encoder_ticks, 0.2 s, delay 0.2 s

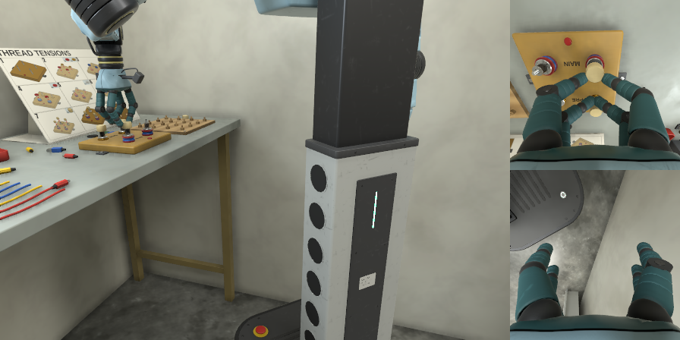R joints -12 6 -13 26 -50 -2 90, 135 -259 528, 22 -1 -98, 88 -42 20, 112, tips 19 -66 131, 19 66 131, -19 66 131, -19 -66 131. L joints -30 54 17 113 54 -87 -37, 325 446 916, 1 1 -100, -70 71 0, 16, tips 18 16 130, 19 -17 131, -19 -6 127, -19 5 127. Torso joints 829. Base. Camera -653 503 1076, 86 -40 -31, -42 -91 -1
1913,2111,1895,2345,1476,2030,3070,112,19,-66,131,19,66,131,-19,66,131,-19,-66,131,1712,2657,2246,3330,2662,1056,1626,16,18,16,130,19,-17,131,-19,-6,127,-19,5,127,829,0,0,2048

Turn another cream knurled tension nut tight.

1915,2110,1894,2343,1476,2027,3070,112,19,-66,131,19,66,131,-19,66,131,-19,-66,131,1713,2659,2258,3338,2676,1038,1636,37,19,28,131,19,-27,131,-19,-21,130,-19,21,130,829,0,0,2048
